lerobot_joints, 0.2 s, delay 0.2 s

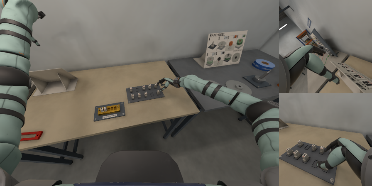R joints 54 55 -61 85 111 -32 30, 559 -136 947, -14 68 -72, 98 21 0, 25, tips 12 13 104, 13 66 105, 5 37 62. L joints 77 50 -13 46 31 -116 105, 614 580 1231, 19 29 -94, -6 -95 -31, 81, tips 13 10 103, 18 -89 104, 3 -89 105. Torso joints 304. Base. Head 0 47. Camera 109 1 1428, 64 0 -77, 0 -100 0
{"right_j1.pos": 54.3, "right_j2.pos": 55.4, "right_j3.pos": -61.2, "right_j4.pos": 84.8, "right_j5.pos": 110.9, "right_j6.pos": -31.5, "right_j7.pos": 29.7, "right_grip.pos": 32, "right_thumb_x.pos": 12.5, "right_thumb_y.pos": 13.1, "right_thumb_z.pos": 104.4, "right_index_x.pos": 12.6, "right_index_y.pos": 65.6, "right_index_z.pos": 105.1, "right_middle_x.pos": 5.1, "right_middle_y.pos": 36.5, "right_middle_z.pos": 62.2, "left_j1.pos": 76.9, "left_j2.pos": 50.0, "left_j3.pos": -13.0, "left_j4.pos": 46.0, "left_j5.pos": 30.9, "left_j6.pos": -116.0, "left_j7.pos": 104.6, "left_grip.pos": 100, "left_thumb_x.pos": 12.7, "left_thumb_y.pos": 10.3, "left_thumb_z.pos": 103.3, "left_index_x.pos": 17.8, "left_index_y.pos": -89.0, "left_index_z.pos": 104.3, "left_middle_x.pos": 3.4, "left_middle_y.pos": -89.5, "left_middle_z.pos": 105.3, "t1.pos": 303.6, "forward.pos": 0.0, "left.pos": 0.0, "turn_left.pos": 0.0, "pan.pos": 0.1, "tilt.pos": 46.5}

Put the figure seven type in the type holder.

{"right_j1.pos": 50.1, "right_j2.pos": 52.7, "right_j3.pos": -54.9, "right_j4.pos": 76.2, "right_j5.pos": 120.1, "right_j6.pos": -37.8, "right_j7.pos": 17.3, "right_grip.pos": 32, "right_thumb_x.pos": 12.5, "right_thumb_y.pos": 13.0, "right_thumb_z.pos": 104.4, "right_index_x.pos": 12.6, "right_index_y.pos": 65.0, "right_index_z.pos": 105.0, "right_middle_x.pos": 5.6, "right_middle_y.pos": 36.5, "right_middle_z.pos": 62.4, "left_j1.pos": 76.9, "left_j2.pos": 50.0, "left_j3.pos": -13.0, "left_j4.pos": 46.0, "left_j5.pos": 30.9, "left_j6.pos": -116.0, "left_j7.pos": 104.6, "left_grip.pos": 100, "left_thumb_x.pos": 12.7, "left_thumb_y.pos": 10.2, "left_thumb_z.pos": 103.3, "left_index_x.pos": 17.8, "left_index_y.pos": -89.0, "left_index_z.pos": 104.3, "left_middle_x.pos": 3.4, "left_middle_y.pos": -89.4, "left_middle_z.pos": 105.3, "t1.pos": 303.6, "forward.pos": 0.0, "left.pos": 0.0, "turn_left.pos": 0.0, "pan.pos": 0.2, "tilt.pos": 46.5}
